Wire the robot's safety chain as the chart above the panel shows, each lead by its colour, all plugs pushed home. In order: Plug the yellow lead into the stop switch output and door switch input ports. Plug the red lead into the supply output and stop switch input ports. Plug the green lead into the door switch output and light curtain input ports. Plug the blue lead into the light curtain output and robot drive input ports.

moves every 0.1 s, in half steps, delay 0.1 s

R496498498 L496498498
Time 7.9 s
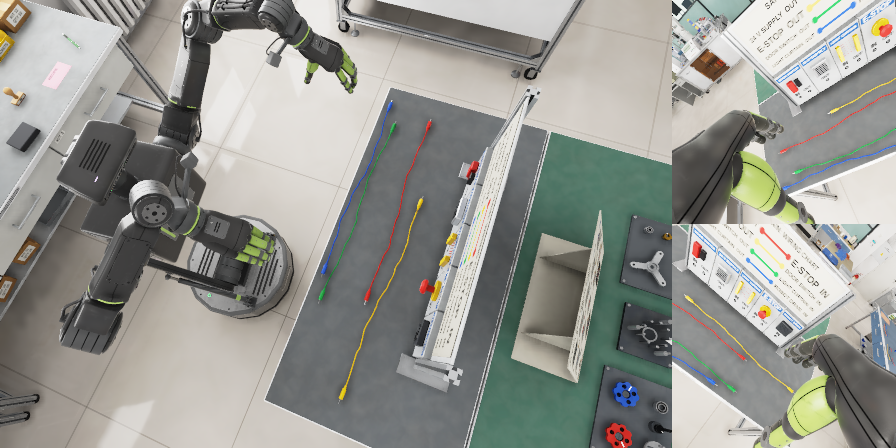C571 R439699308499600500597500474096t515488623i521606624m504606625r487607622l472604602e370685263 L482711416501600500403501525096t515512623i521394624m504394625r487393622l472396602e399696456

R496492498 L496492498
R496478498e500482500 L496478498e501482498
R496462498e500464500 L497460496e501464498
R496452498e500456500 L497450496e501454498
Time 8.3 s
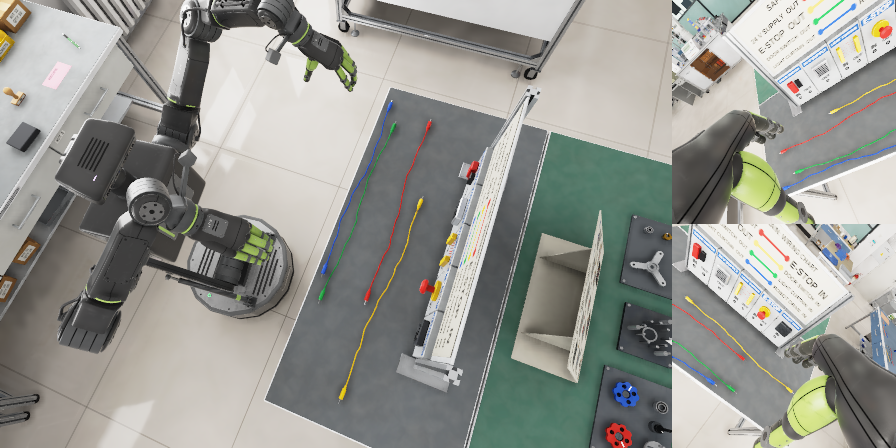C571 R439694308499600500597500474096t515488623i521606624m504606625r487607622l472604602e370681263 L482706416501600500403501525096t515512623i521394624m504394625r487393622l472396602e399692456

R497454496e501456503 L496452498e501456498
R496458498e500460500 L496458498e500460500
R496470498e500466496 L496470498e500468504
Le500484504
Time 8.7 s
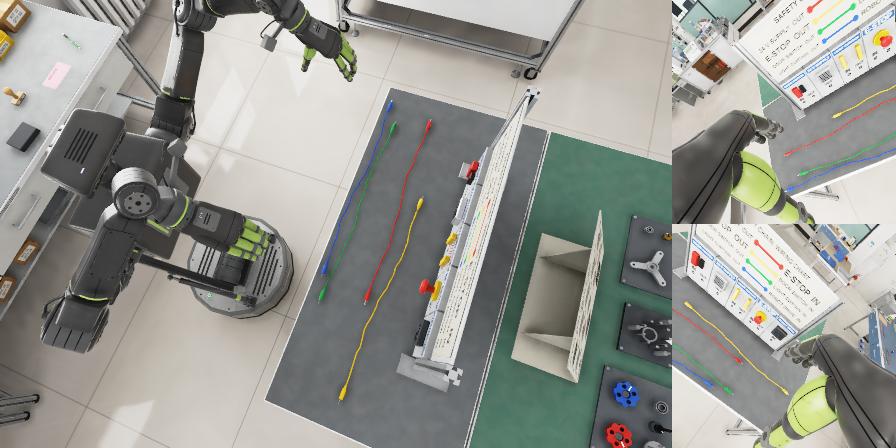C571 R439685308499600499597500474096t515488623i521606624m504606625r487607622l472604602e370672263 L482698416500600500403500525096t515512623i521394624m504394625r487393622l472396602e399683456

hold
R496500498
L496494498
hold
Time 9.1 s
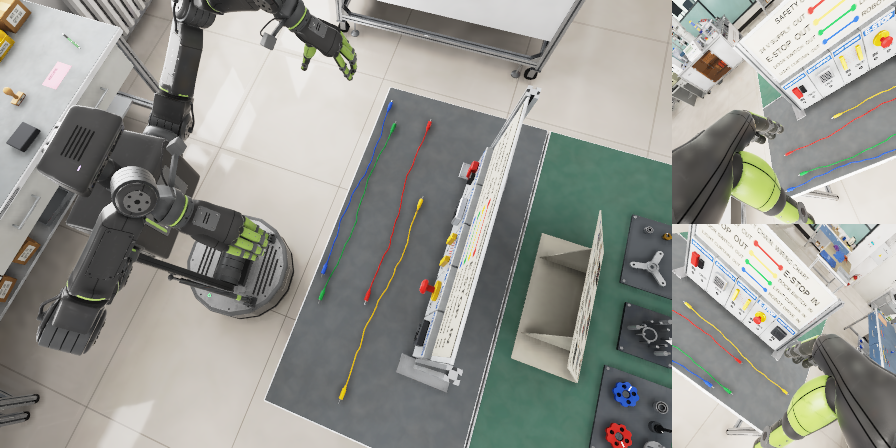C571 R439686308499600499597501474096t515488623i521606624m504606625r487607622l472604602e370671263 L482698416500600500403500525096t515512623i521394624m504394625r487393622l472396602e399683456

B501501500
B504507498
B510516496
B516526493
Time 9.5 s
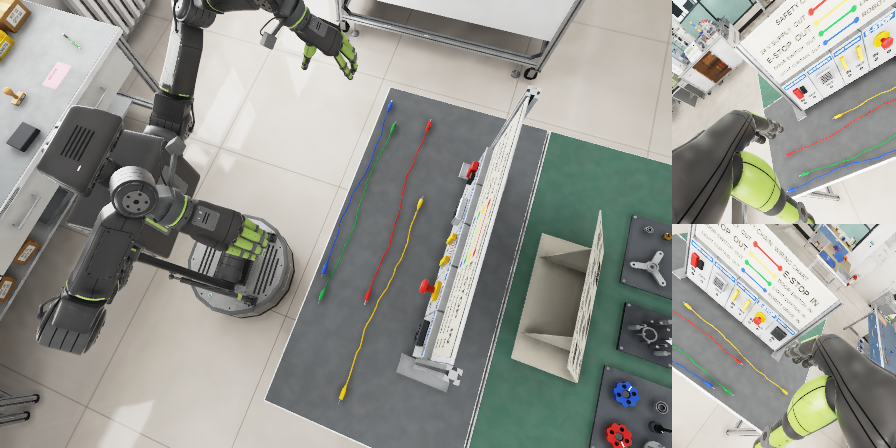C571 R440685309500600500597500474096t515488623i521606624m504606625r487607622l472604602e372671265 L484697417501600501403501526096t515512623i521394624m504394625r487393622l472396602e403683459

B522535491
B527543489
B530549488
B532553486
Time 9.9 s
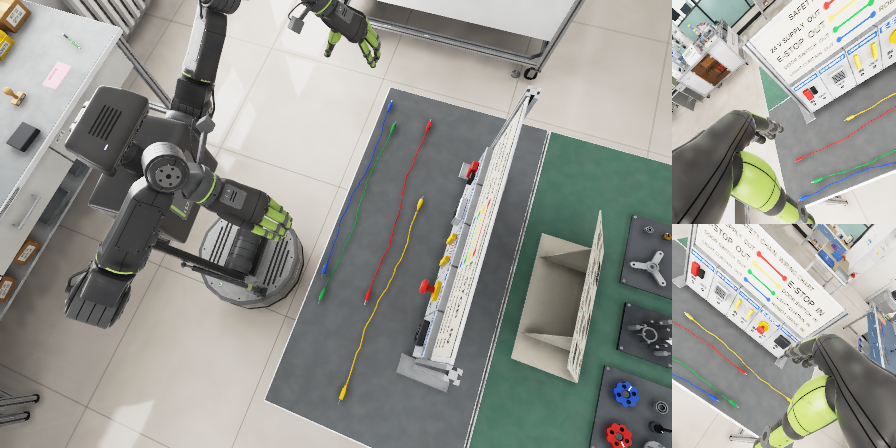C571 R455685322499600500596500471096t515488623i521606624m504606625r487607622l472604602e385671279 L502698428501600500404501529096t515512623i521394624m504394625r487393622l472396602e422683471

B534554486
B534553486
B532551486
B530548487
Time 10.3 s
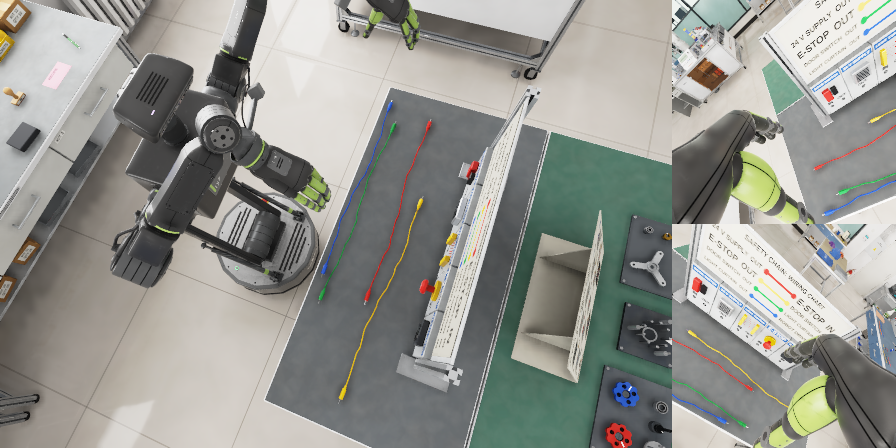C571 R475686336499600499594501467096t515488623i521606624m504606625r487607622l472604602e402671296 L527698440500600500406500533096t515512623i521394624m504394625r487393622l472396602e447683486

B526543489
B522535491
B516526493
B510516496
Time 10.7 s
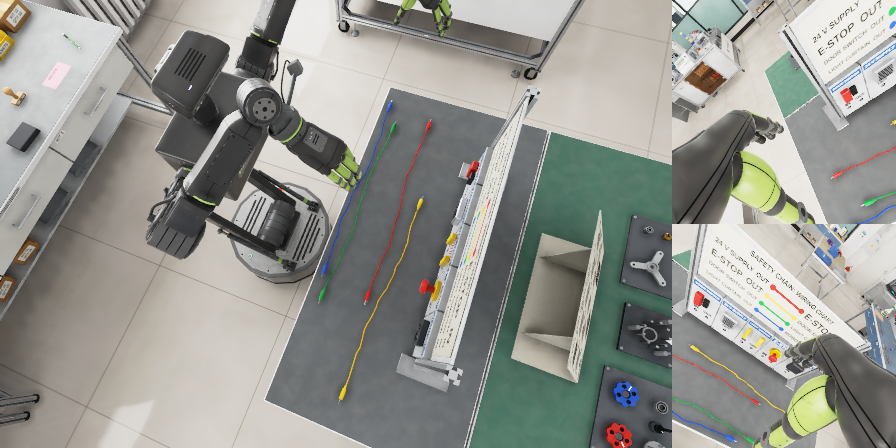C571 R488686346499600499593501464096t515488623i521606624m504606625r487607622l472604602e413672306 L543698448500600500407500536096t515512623i521394624m504394625r487393622l472396602e464683496

hold
hold
hold
hold
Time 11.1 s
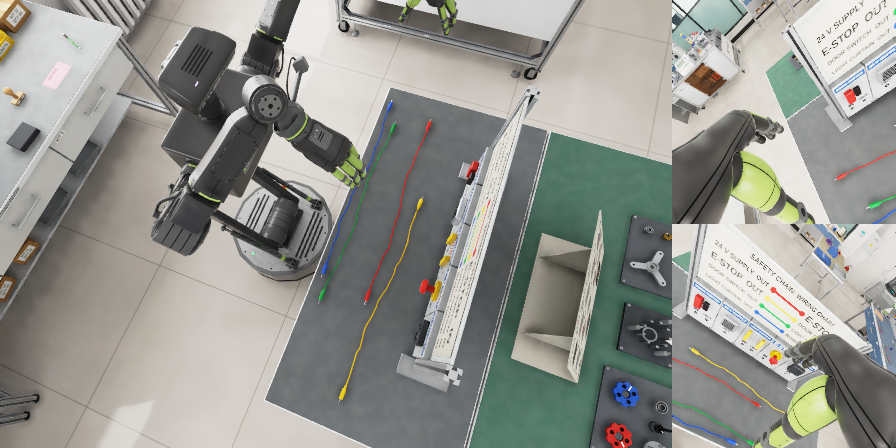C571 R487685345500600500593500464096t515488623i521606624m504606625r487607622l472604602e414672307 L542697447501600501407501536096t515512623i521394624m504394625r487393622l472396602e466682497

hold
hold
hold
hold
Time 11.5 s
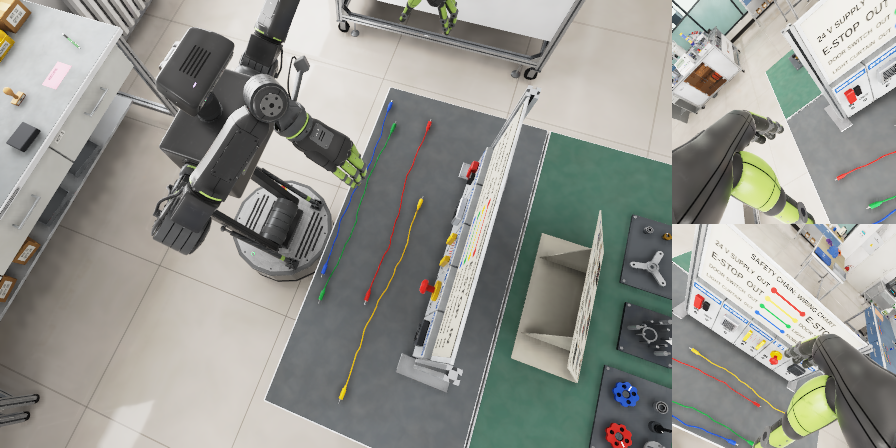C571 R489686346499600499593501464096t515488623i521606624m504606625r487607622l472604602e415671308 L544698448500600500407500536096t515512623i521394624m504394625r487393622l472396602e466683497

hold
hold
hold
Li499500500m500507500r500502500
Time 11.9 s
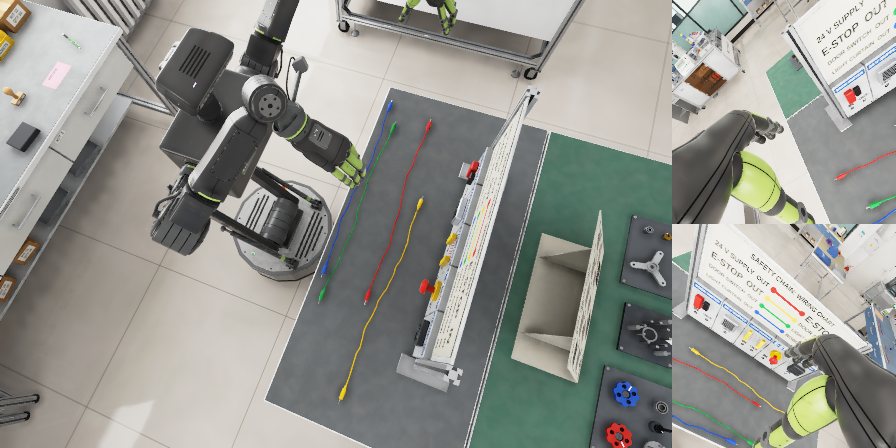C571 R488685346499600500593500464096t515488623i521606624m504606625r487607622l472604602e415671308 L543698448501600500407501536096t515512623i521394624m504394625r487393622l472396602e466683497

Li497500500m500533494r500520501l501508504
Li495500500m501555473r501551487l503537506
L496498498m502549457r502561457l507561486
Li497500500m502526462r502540448l506552460
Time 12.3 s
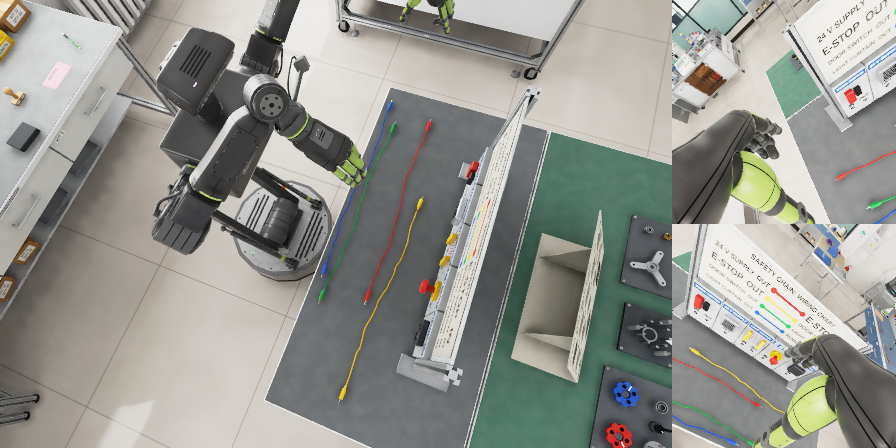C571 R489686346499600500593501464096t515488623i521606624m504606625r487607622l472604602e415671308 L544698448500600500407500536075t515512623i517396624m505449598r488447605l475437607e466683497

Lr502513464l504525456
Lm500502493r501501488l500503472
Lm500500494r500500498l500500492
Lr500500496l500499496
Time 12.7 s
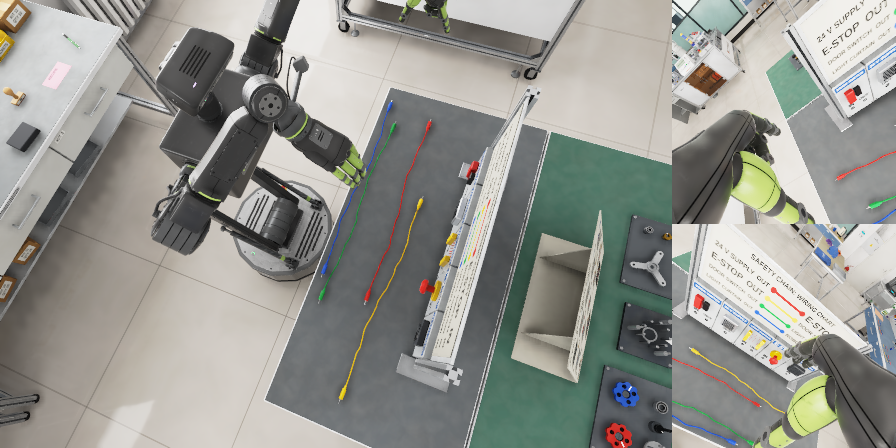C571 R488685346499600500593501464096t515488623i521606624m504606625r487607622l472604602e415671308 L544698448501600500407500536072t515512623i515395624m506456577r490460570l478462562e466683497

Ri499500500m500493500r500499500 Lr500499497
Ri497500500m500467494r500480501l501492504 Lr500500498
Ri495500500m501445473r501448487l503463506 Lr500500499
Rm502451457r502438457l507439486
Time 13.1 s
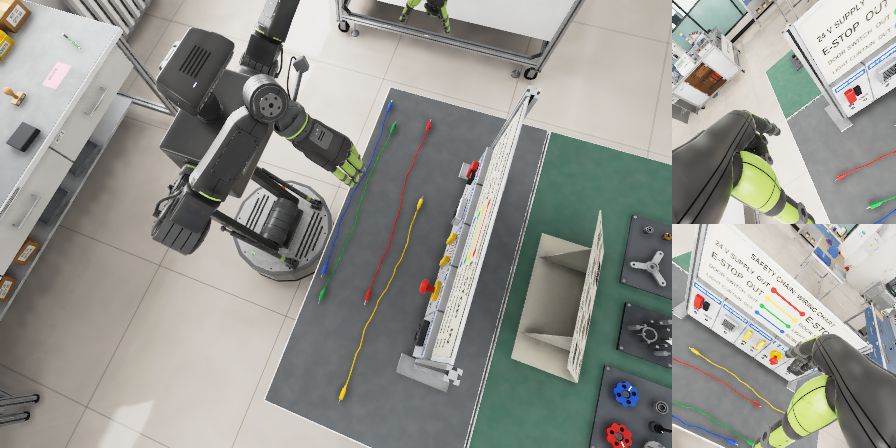C571 R489685346499600500593501464085t515488623i518605624m504570617r488580621l473590608e415671308 L544698448501600500407500536072t515512623i515395624m506456574r490460567l478461560e466683497

Ri497500500m502474462r502460448l506448460
Rr502488462l504475456
Rm500497492r501499488l500497472
Rm500499494r500500498l500500492
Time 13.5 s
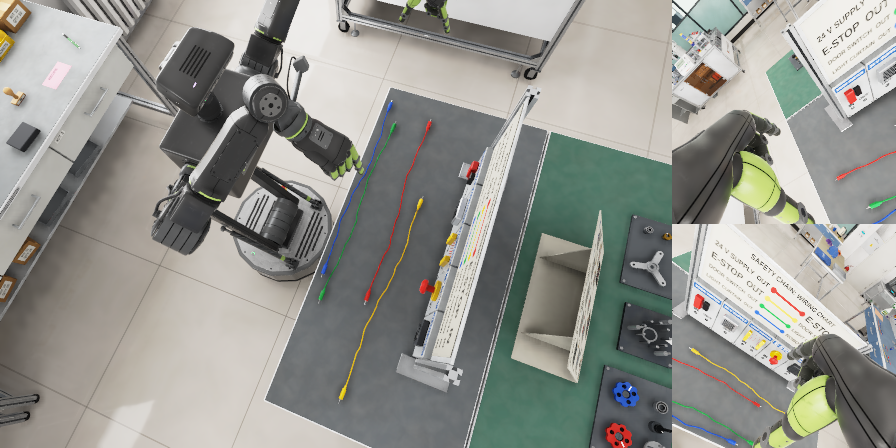C571 R489685346499600500593501464071t515488623i515605624m506543578r490540569l479538564e415671308 L544698448501600500407500536072t515512623i515395624m506456574r490460566l478461560e466683497

R499500497503500499500t500505501i500491501m500500496r500500497l500501496 L496498500t500495501i500509501
R505504485512506499500t500512501i500484501 L489508510500496496500t500488501i500516501
R514510471523512498500t500515501i500485501 L479522521502490492500t500486501i500515501
R523518456535518496500t500513500i500487500 L467540529500488487500t500487500i500513500
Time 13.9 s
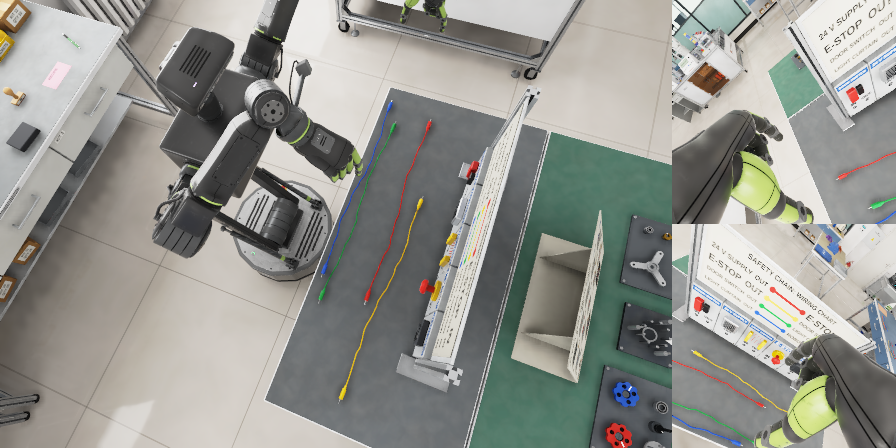C571 R491687343500600509591503460052t515499624i515590625m506543574r490540566l478539560e415674305 L542701451504600501405503532053t515501624i515410625m506456574r490460566l478461560e464685501

R530524441546524495500t500512500i500487500 L454556532500492482500t500488500i500513500
R534532427561532493500t500513500i500488500 L440576525501504474500t500487500i500512500
R534540419568536492500t500512500i500488500 L435590512504516467500t500488500i500512500
R528540425563534492500t500511500i500490500 L453590496503528470500t500489500i500510500
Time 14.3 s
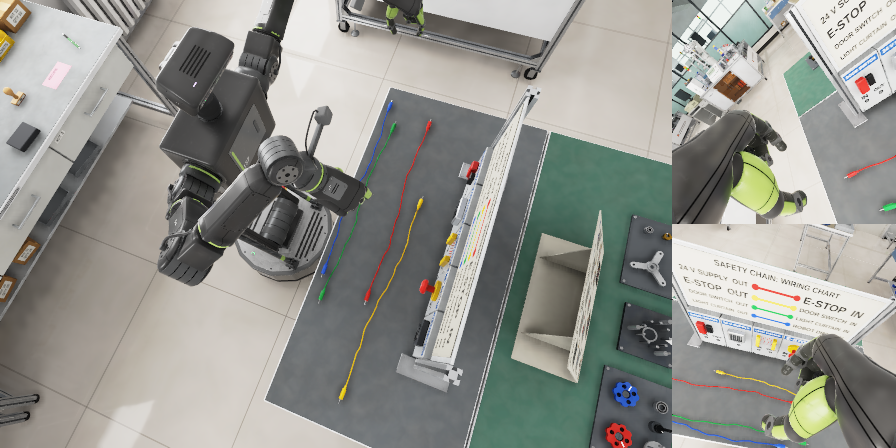C571 R499694330511587548581520445029t515515624i515575625m506543574r490540566l478539560e413686290 L532717456524597501409522534030t515486624i515425625m506456574r490460566l478461560e456708520

R521534435556530493500t500509500i500495500e472558447 L476582485500534476500t500491500i500505500
R522536439556530493500t500499500e466556454 L493582477499534479500t500498500i500501500
R525542432561532491500t500509498i501487497m500500498r500500499l501500499 L512588464491536481500t500491498i501512497m500500499r500500499l501500499e528674478
R527550424569536488500t500504500i500498500m500501500r500501500l501500500 L527592451484534482500t500496500i500502500m500500501r499500500l501500500e513662467
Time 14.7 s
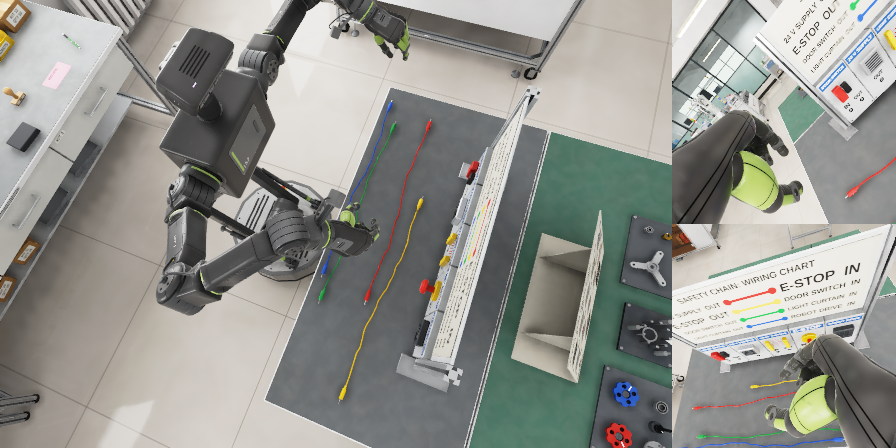C571 R505702317531557577568543441018t515522624i516567625m506543574r490540566l479539559e407700279 L531736451539591489426538555018t515477624i516433625m506456574r490460566l479461559e462746521

R526556420574538488500m500500501 L534586436481530478500t500499500i499500500m500500501r499500500
R525560417574538488500t500506499i500497499m500500501 L535580426488524474500t501488497i501510497m500500499r500500498l500500499
R524560421574536488500t500501500i500502500 L532572418497518472500t500499500i500501500m500501500r501500500l500500501
R521562426572534487500t500499500 L532568413510510474500t500502501i500496501m500500501l500500501e531548457
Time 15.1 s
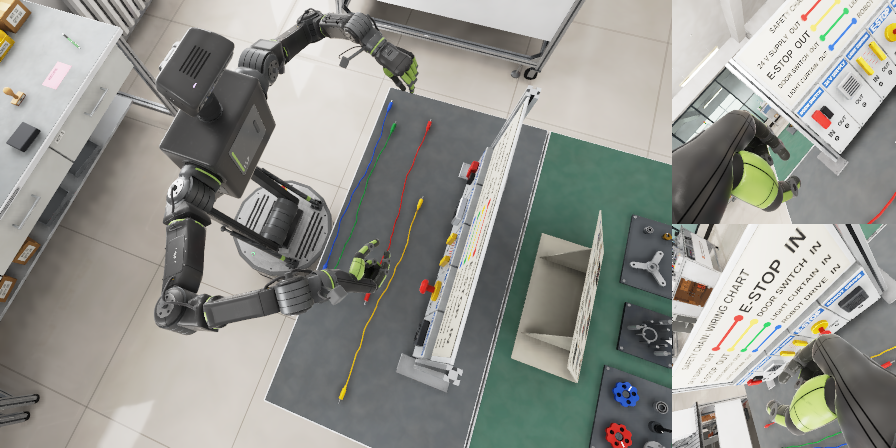C571 R513713300557506582558568455010t515529624i516563624m506543574r490541566l479539560e398718271 L540754434551582474446554564005t516468623i516440623m506457573r490460565l479461559e463767514

R514560432571534485500i499504501 L537568416523500484500i499492502m500500501r500500501l500500501e557546434
R508556435571534485500 L540568415534492494500e576546408
R504552435572536487500 L538566409541482502500
R500550434571538489500 L530564402546474506500
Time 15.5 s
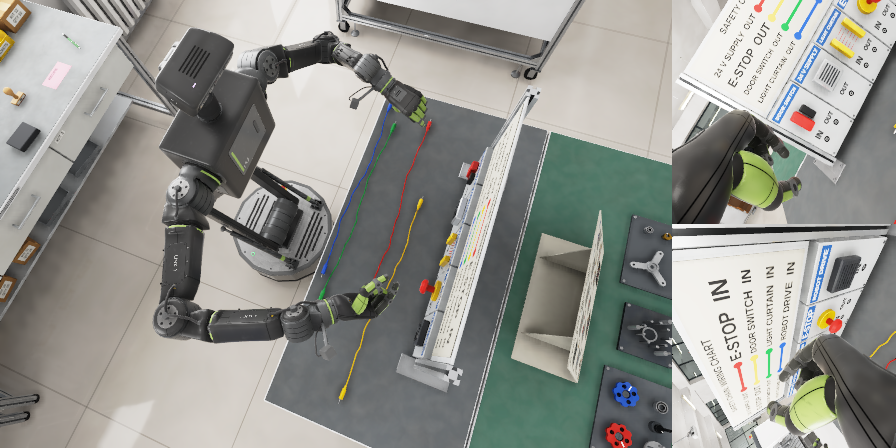C571 R516724284574460554557580481015t515526624i515568625m506543574r490541566l479539560e391731269 L549770415556582496445541573014t515474624i515433625m506456575r490460566l478461560e478777494

R493550435570540491500 L519558397548472500500
R489552438571542495500 L514556394547470493500
R489554442570544497500 L516558395542466491500
R490554447571544495500 L519558398536464490500
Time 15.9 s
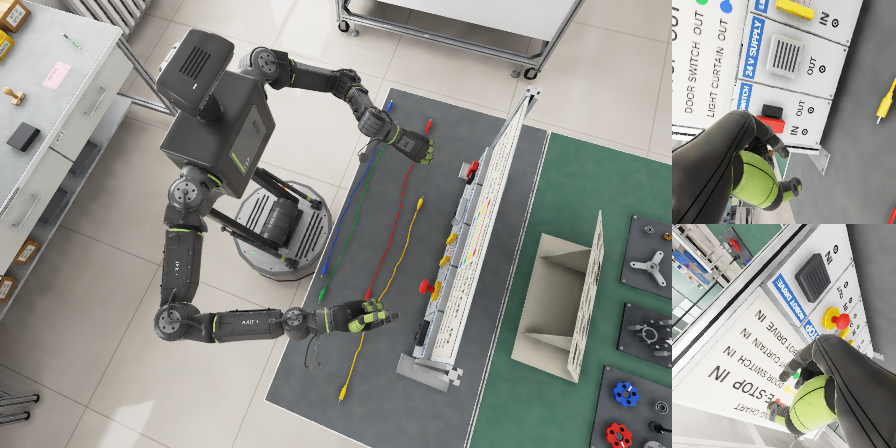C571 R515736267581442500558581507015t515526624i515568625m506543574r490541566l479539560e387740269 L553783393554576536430517569015t515474624i515433625m506456574r490460566l478461560e491781459

R486556449570544493500 L514552409529464496500e508486354
R483556450569544490500 L503542422522464501500e503470367
R478554452568544483500 L492526437516466503500
R474552457566546478500 L483514452512470503500
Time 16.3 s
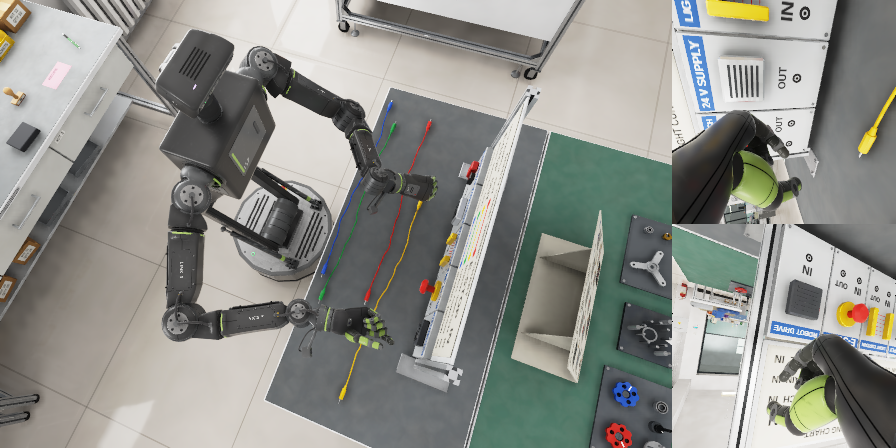C571 R511749253567451445570566526015t515526624i515567625m506543574r490541566l479539560e388749270 L554792375542567562414506551015t515474624i515433625m506456574r490460566l478461560e491776429

R470552460565546475500r500499500 L481508469509480504500
R468550461564546472500 L486502482505488503500e495476458
R465554462562546471500 L494498495502494501500
R464556463560548471500 L496498503
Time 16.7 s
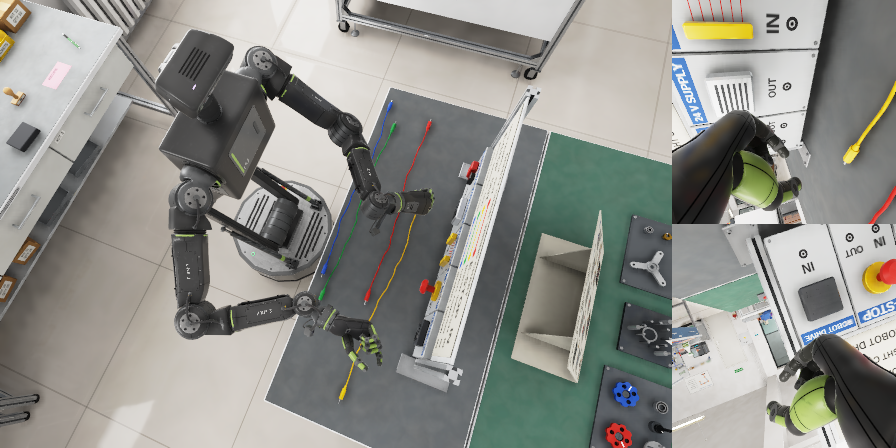C571 R503763242533478408590537523015t515526624i515568625m506543574r490540566l479539560e391758273 L550793369533564569409502542015t515474624i515433625m506456574r490460566l478461560e489772419

R464558463559550472500
R463558461561550473500
R465558457562550471500 L499498502
R466556455557548472500
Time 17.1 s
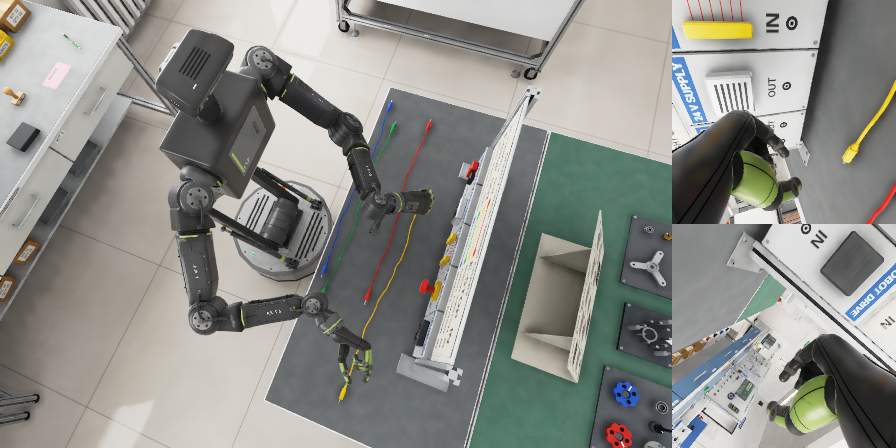C571 R494778232495521402599511497015t515526624i515567625m506543574r490540566l479539560e397766276 L550793370533564569409502541015t515474624i515433625m506456574r490460566l478461560e489772419

R470550460549544474500
R475542464544540476500
R480534473536534479500
R482526481527526484500
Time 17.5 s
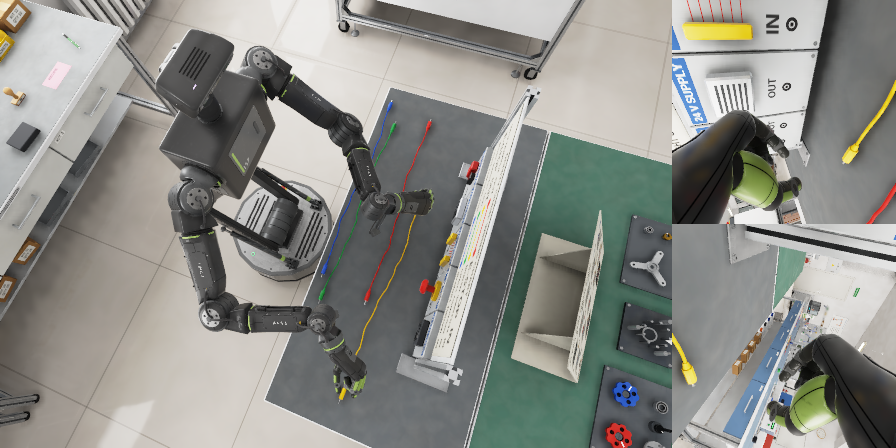C571 R487790224474555421595499468015t515526624i515568625m506543574r490540566l479539560e402769279 L550793369533564569409502542015t515474624i515433625m506456574r490460566l478461560e489772419

R487518490518518489500
R492510494512512492500
hold
hold
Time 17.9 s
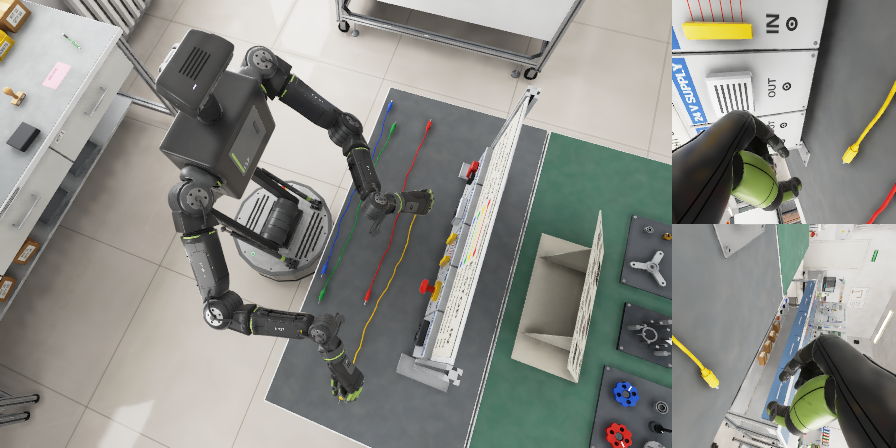C571 R485794222470564430591498459015t515526624i515568625m506543574r490540566l479539560e403770279 L550793369533564569409502542015t515474624i515433625m506456574r490460566l478461560e489772419

R498496504
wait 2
R496494503 L497496505
R496494505
hold
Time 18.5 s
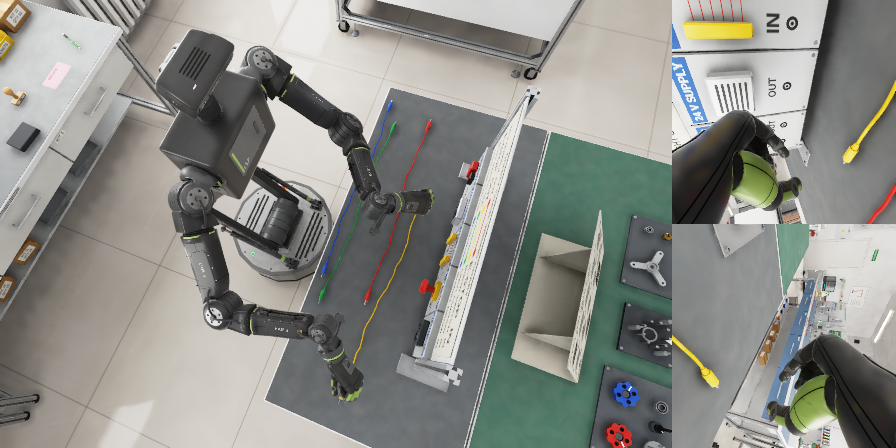C571 R485793222470564429591498459015t515526624i515568625m506543574r490540566l479539560e403770279 L550793370533564569409502541015t515474624i515433625m506456574r490460566l478461560e489772419

L498496504
hold
R499498502 L498500504
R500516504 L498518504e503498499
R499538506 L500538504500498500500e502500501
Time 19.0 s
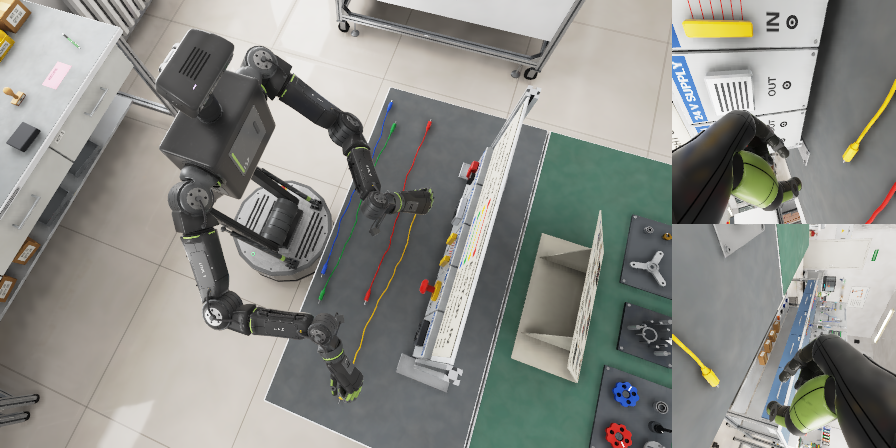C571 R485795222470564429591498459015t515526624i515568625m506543574r490540566l479539560e403770279 L550795370533564569409502541015t515474624i515433625m506456574r490460566l478461560e490772420

R499560506 L503556504e496506498
R499570506499502497500 L501570503e495506497
R499566506 L498566504e499500497
R498554504 L500552504498498499500e498498495
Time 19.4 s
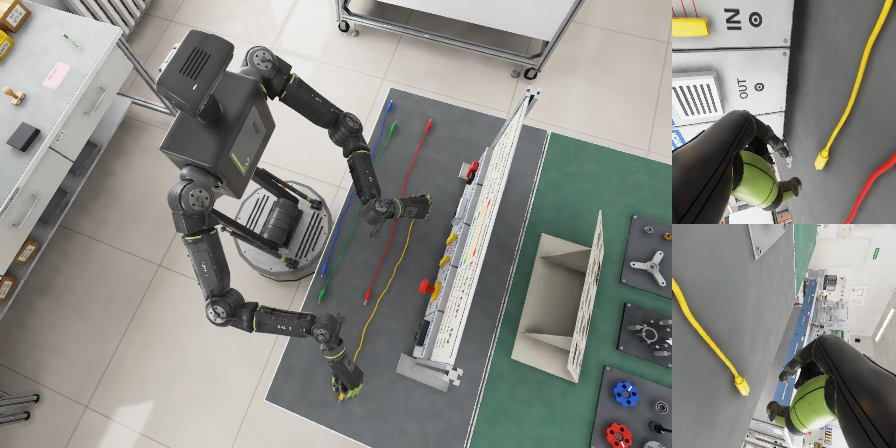C571 R485810223470564430591497458015t515526624i515568625m506543574r490540566l479539560e403776282 L551809370533564570409502541015t515474624i515433625m506456574r490460566l478461560e489773420

R498536504 L500534504e497498492
R498522504 L496522503e499498493
R499510502 L496510503
hold
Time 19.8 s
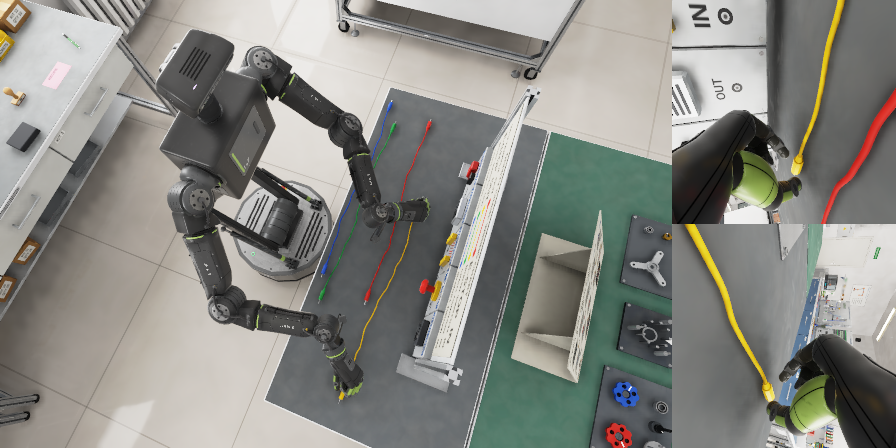C571 R485816223470564430591497458015t515526624i515568625m506543574r490540566l479539560e403778284 L551815370532564570408503540015t515474624i515433625m506456574r490460566l478461560e489773419

hold
hold
hold
R496506500 L495504497
R495518497 L490510493e495494487
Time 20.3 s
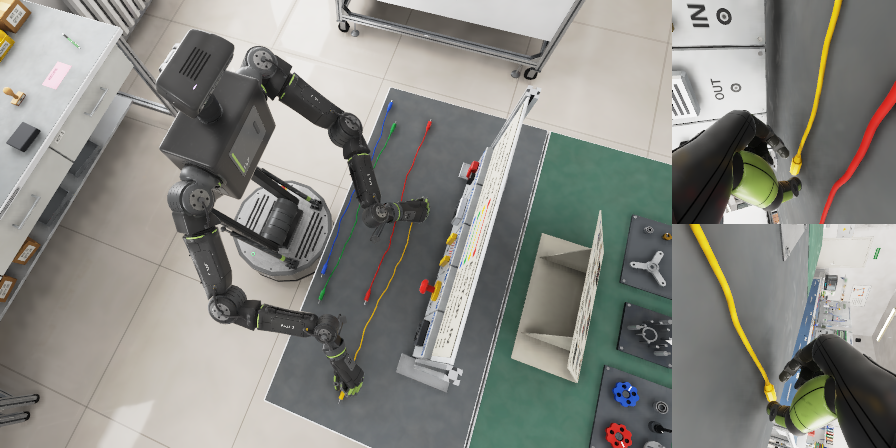C571 R485817223470564429591497458015t515526624i515568625m506543574r490540566l479539560e403778284 L551815370532564569408503540015t515474624i515433625m506456574r490460566l478461560e489773419

R496518498 L491512496e499492488
R499512502 L497508501e501494494
hold
L500502504
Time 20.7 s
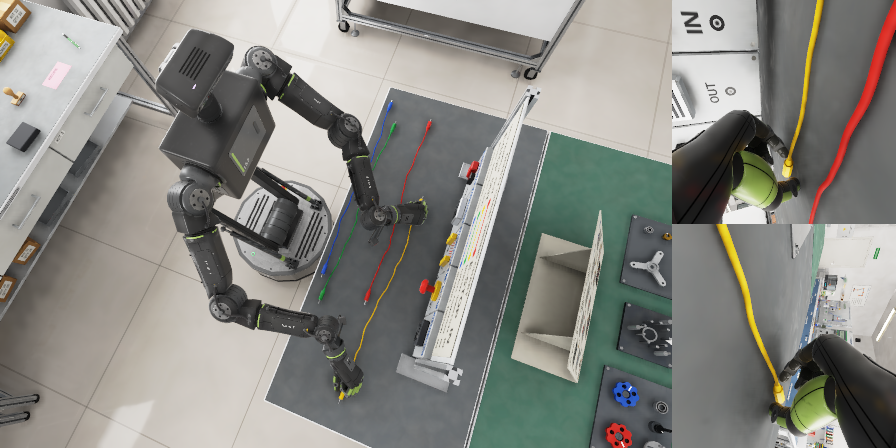C571 R485819223470564429591497458015t512526624i515568625m506543574r490540566l479539560e404779285 L549817369532564569408503540014t514474624i515433625m506456574r490460566l478461560e489772418

Rt503500501
Rt504500501
Rt504504501i501495500 Lt502495500i500504500
R496500498t503505500 L501500507
R495498497t503506500 L503498508t501494500i500505500e505492503
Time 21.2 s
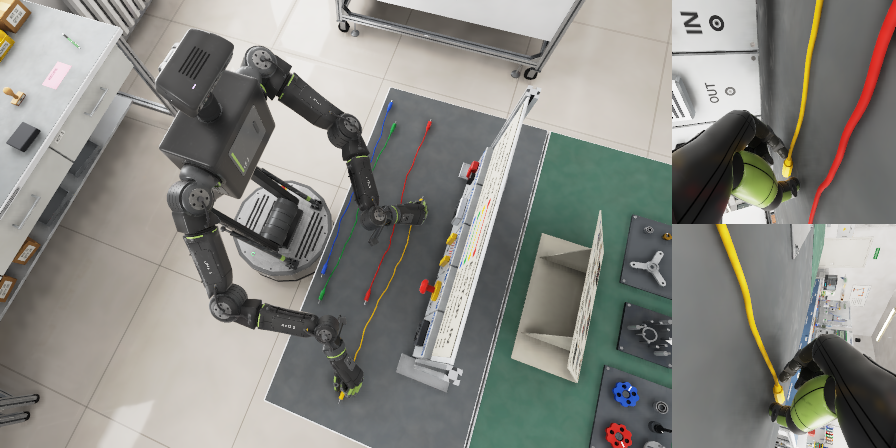C571 R485819223470564429591497458013t513527625i515566626m506543574r490540566l479539560e404779285 L549817369532564569408503540011t514472624i515435625m506457574r490460566l478461560e489772418

R496498498t502507500i500494500 Lt501495500i500505500
Ri500495500 Lt501495500i500505500
R496504503499500497500t502506500i500495500 L497504505499500497500t501495500i501505500
R496510503497500492500t502507500i501494500 L497510505496500494500t501495500i501506500e501502503
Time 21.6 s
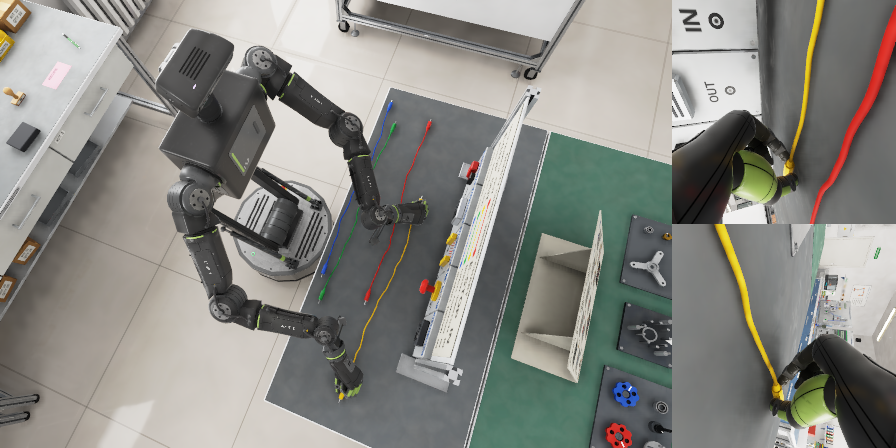C571 R485819222471564429591496459006t513532625i515561626m506543574r490540566l479539560e403779284 L550817369533564569408504540004t514467625i515439626m506457574r490460566l478461560e490771418

R496516503497500492500t502508499i501493499 L497516505497500492500t502494500i501507500
R496520503497500492500t503509499i501491499 L497520505496500494500t502493499i501508499
Rt504509499i502490499 Lt503493500i501505499
Rt505513496i502485495m500500499r500501499l500500499 L500520504499500502500t504488496i503516495m500500499r500500499l500500499
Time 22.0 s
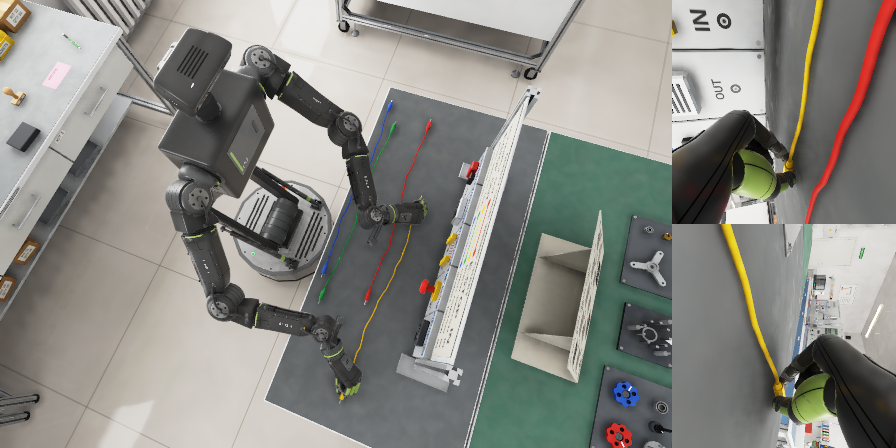C571 R484819223475563427590489459001t511536625i515560627m506543574r490540566l479539560e402780285 L550817369537564567409511540001t511464625i515439627m506457574r490460566l478461560e490772418

Rt507523491i505474489m500500497r500500497l500500497 Lt506478491i505527489m500500497r500500497l501500497
Rt508531485i507466482 Lt507470485i507535482
Ri507467483m500500497r500500497l501500497 Li507535483m500500497r500500497l501499497
Rm500500497r500500497 Lm500500497r500500497l501500497
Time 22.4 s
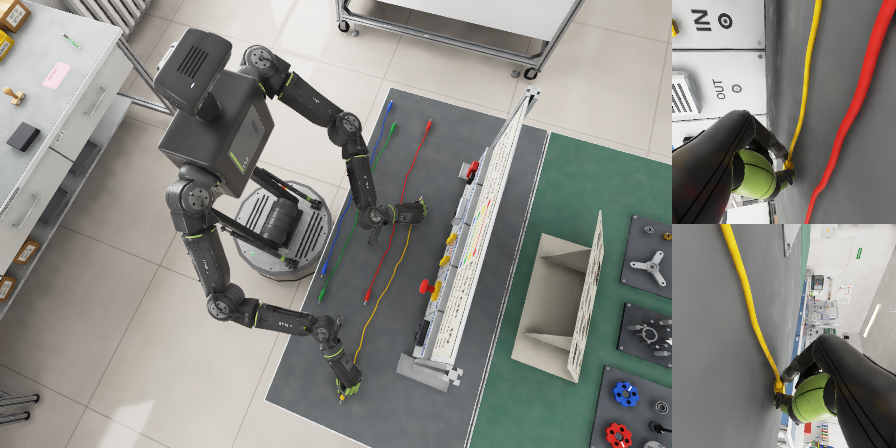C571 R485819222475563427590488459000t511538624i515559627m506544571r490540563l479539556e402780285 L550817369538563568409512540000t512462624i515441627m506456571r490460563l479461557e489772418

R498514504t507526488i506470485m500500497r500500497l500500498 L497514505t506474489i506532485m500500497l500500498
R500492509t506522491i505473488m500500497r500500497l500500498 L498492504502502505500t506477491i506529488m500500497r500500497l500500498
R504468515502496505500t506519493i505476490m500500497r500500497l500500498 L498468504504504506500t505480492i505526489m500500497l500500498
R508452526496482514500t506518494i504478491m500500497l500501498 L497452505510516507500t505484494i504521492m500500497r500499497l500499498
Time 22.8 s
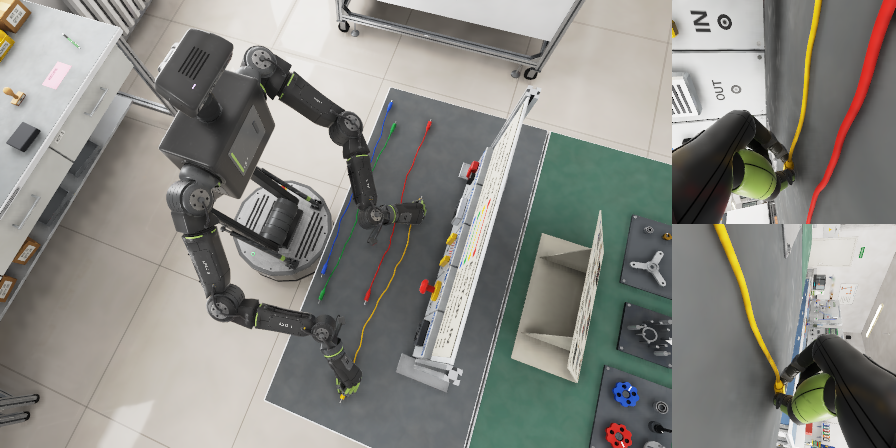C571 R485817223475564427591490460000t512538624i515559626m506544567r491540559l479539554e401779284 L550815369537563568409509542000t512463624i516442627m506456567r490460559l479460554e491771420

R508450539493470521500t505512496i503484494m500500497r499501498l500501498 L493454510516528508500t504490497i502513496m500500497l500499498
R512456554492460527500t503508498i501490497m500500497 L492458516522538510500t503491498i501510497m500500497
R521460565490454531500i498490497m500501498r500501499l500501499 L496462522525544512500t503491498m500499498r499498499l500499499
R528464573487454532500t504511497i500489496r500502499 L501466527527546513500t503488497i501511497e531468561
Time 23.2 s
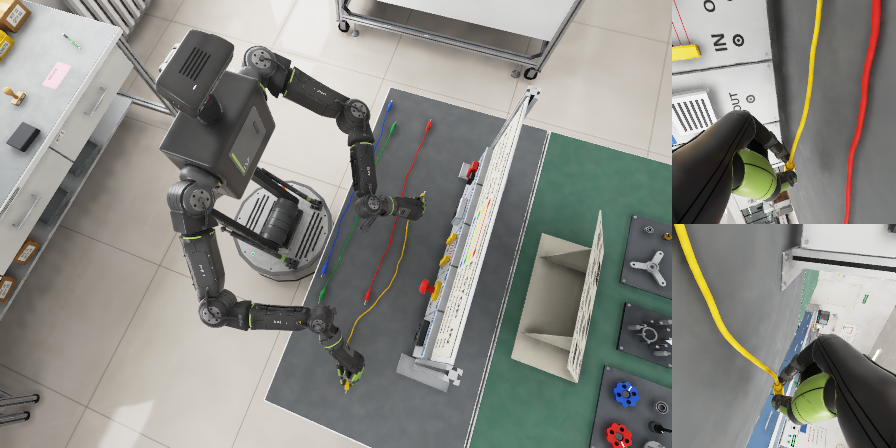C571 R489808234486554417599507488001t512535625i516558626m506544564r490541557l479541552e397774280 L550806372551556565424494565001t513465625i516442627m506456564r490459557l478459552e497767431

R534468580487454532500t504510497i501490497 L503472532527544513500t502489497i501510497m500499500e529464562
R536472588489452533500i501492497 L505474536527544513500t502488496i502512496
R539476591489452533500t502511497i501490497m500500501 L506478538527544513500t502490497i502511497
R543480593487452532500t502512496i502489496 L510482540526544514500t502488496i502512496
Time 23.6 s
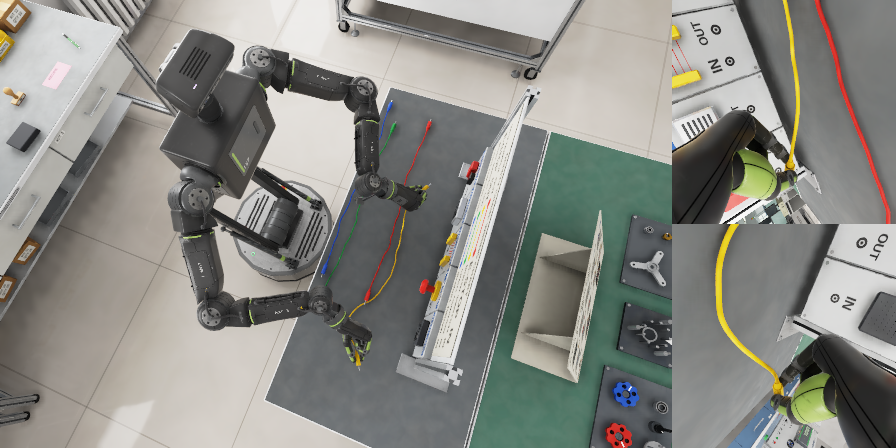C571 R498802252505545411592532522001t514535625i516558626m506545564r490542557l478541552e400770279 L551800378568548556451472583001t513464625i516442627m506455564r490458557l478459552e503759446

R547482593489454533500t501513496i502487496m500500499 L515486540526546514500t502487496i502513496
R552486593489454533500t502514495i503486495r500501499 L521490541527546513500t502486495i502515495m500500499r500499499
R553490589489452533500t502516495i502485495 L523492540527544513500t502485495i502516495
R555492581489452533500i502484494l500501499e564482514 L527494537527544513500t502484495i503517494l500500499
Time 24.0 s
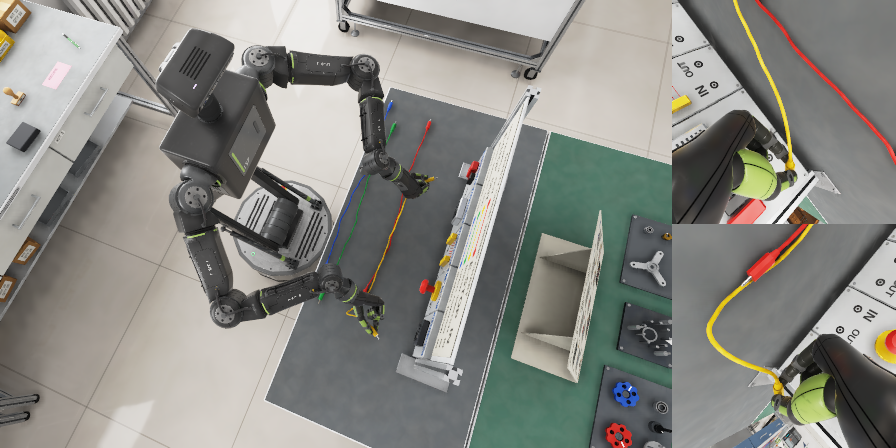C571 R510799272527541413568556547000t513536625i516558626m507545563r490543556l478541551e411768281 L556798386580545540485450585000t514464625i516442627m506455563r490457556l478459552e504752460

R557494573490452531500e569478519 L531498532527546513500i503517494
R558498565488452530500 L536500528525546512500
R558500556488454530500 L540502523525544512500
R556502541491458529500 L541504517524540511500
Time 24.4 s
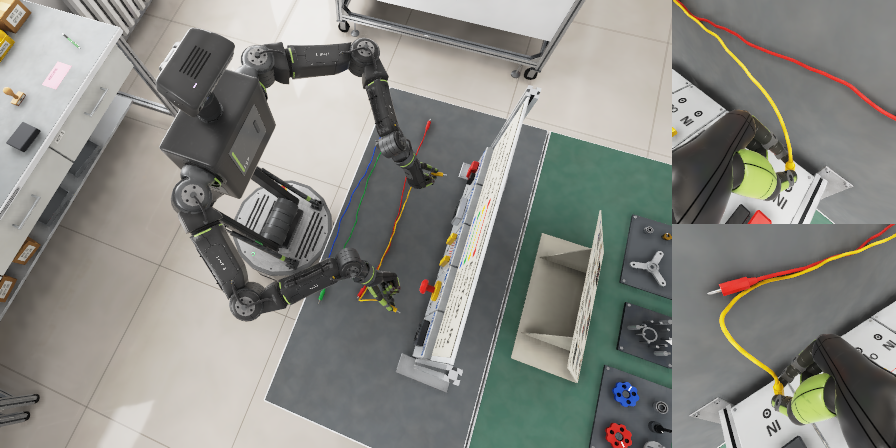C571 R524799287547543423533573560000t512536625i516558626m507545563r490543556l478542551e426764286 L565799391586547521518434572000t513464625i516442627m506455563r490457556l478459551e504746466

R554502527493466523500 L540506510520534509500
R551504515496480514500 L542506500513520506500
R548506505 L543506493t501488496i501512496
R536506499t502513496i502487495 L533506491t501491497i501508497l501500501
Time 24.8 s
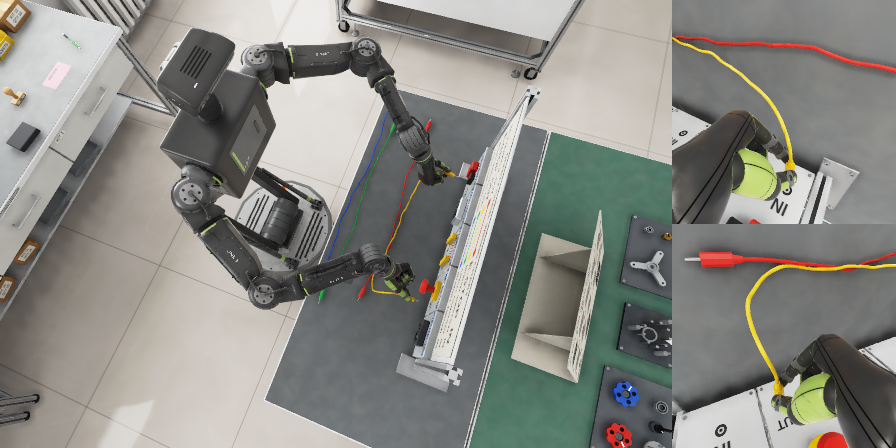C571 R537801291554546429514578561000t512536625i516558626m507545563r490543556l478542551e438760293 L574801392586549512533428561001t513464625i516442627m506455563r490457556l478459551e505744462

R522504495t503515496i503485495 L521504492m500500502r500501501
R510500498t502514496i502487496 L508500497t501490497m500501502r500501502l501500502
Rt502510497i501491497 L500498500m500501502
Rt502508497i501491497m500500501r500500501l501499501
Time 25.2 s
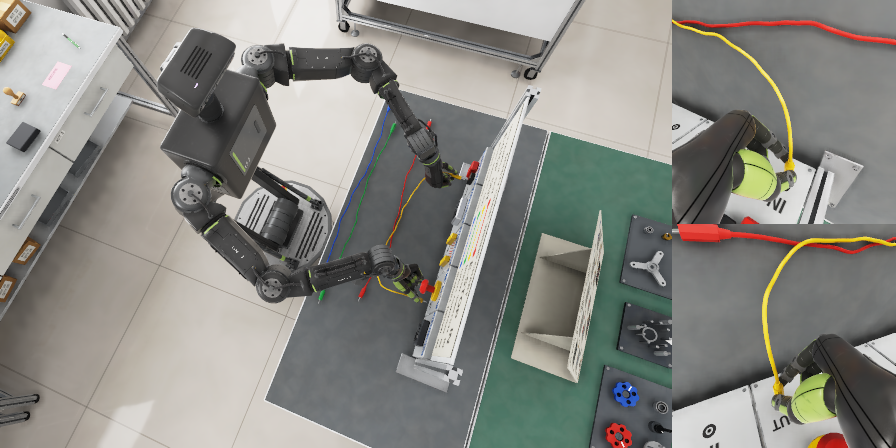C571 R540802290554546430514578561001t512536625i516558626m507545563r490543556l478542551e441760295 L578802391586549512532428561000t513464625i516441627m506456565r490458558l478459552e505745459

Rm500500502r500499502l501499502
Rt502509498
Rm500500502
R498500499
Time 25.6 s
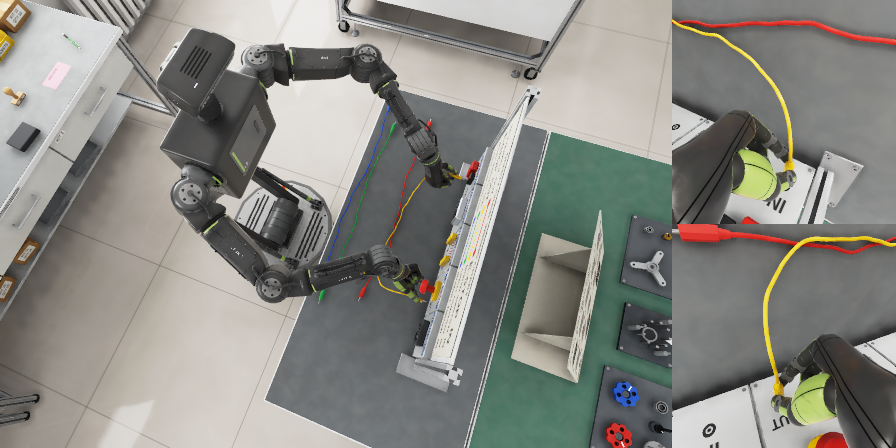C571 R540802290554546430514578561001t512535625i516558626m507545565r490542558l479541553e441760295 L578802391586549512532428561000t512464625i516441627m506456565r490458558l478459553e506745459

R499500497 L496498498
R498498499
hold
hold
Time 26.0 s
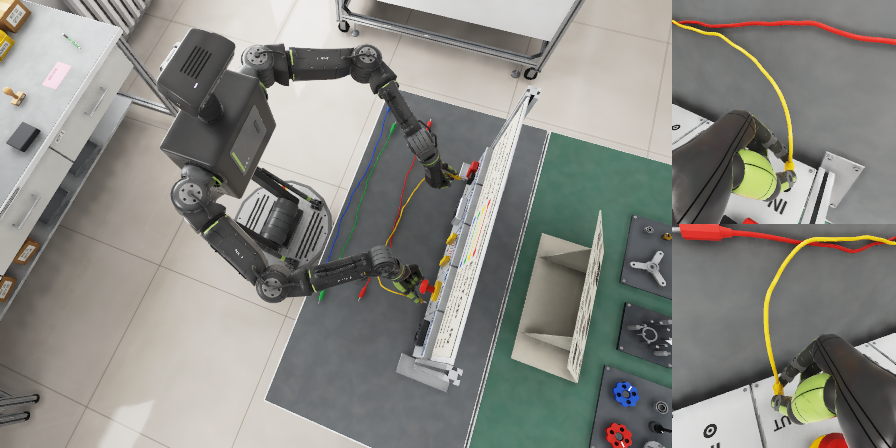C571 R540802290554546430514578561001t512535625i516558626m507545565r490542558l479541553e441760295 L578802390586549512532428561000t512464625i516441627m506456565r490458558l478459553e506745458

hold
R503502499498502495500t501510497 L506494496499498497500t502490497i501510497l500501500
R508506497496506489500i501490497 L512492492496494494500t502489497i501511497
R507508499494508489500m500500499 L511496492497494492500
R506506501496506489500 L505500494497494492500m500500499l501499500
